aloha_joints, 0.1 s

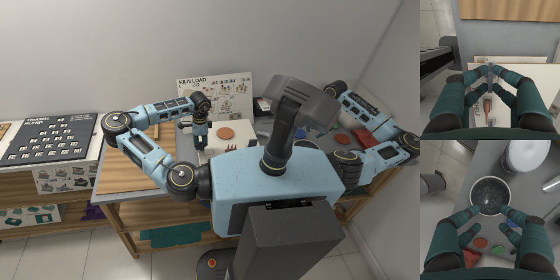R joints 66 79 -57 110 89 -101 -3, 422 -375 191, 0 0 -100, 84 54 0, 32, tips 19 -24 131, 19 24 131, -19 24 131, -19 -24 131. L joints 103 51 -100 120 -82 87 70, 404 165 176, -1 1 -100, 100 5 -1, 3, tips 19 10 130, 19 -9 130, -19 -9 131, -19 10 130. Torso joints 734. Base. Camera -298 210 918, 69 -9 -72, -11 -99 2
[1.805, 0.894, -1.744, 2.086, -1.438, 1.523, 1.222, 0.03, 0.019, 0.010, 0.130, 0.019, -0.009, 0.130, -0.019, -0.009, 0.131, -0.019, 0.010, 0.130, 1.155, 1.373, -0.987, 1.925, 1.555, -1.763, -0.048, 0.29, 0.019, -0.024, 0.131, 0.019, 0.024, 0.131, -0.019, 0.024, 0.131, -0.019, -0.024, 0.131, 0.734, 0.000, 0.000, 0.000]

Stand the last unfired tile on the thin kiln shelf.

[1.767, 0.762, -1.762, 2.020, -1.468, 1.462, 1.287, 0.00, 0.019, 0.004, 0.127, 0.019, 0.003, 0.125, -0.019, 0.002, 0.125, -0.019, -0.002, 0.125, 1.150, 1.376, -0.989, 1.927, 1.555, -1.756, -0.048, 0.29, 0.019, -0.025, 0.131, 0.019, 0.024, 0.131, -0.019, 0.024, 0.131, -0.019, -0.025, 0.131, 0.736, 0.000, 0.000, 0.000]
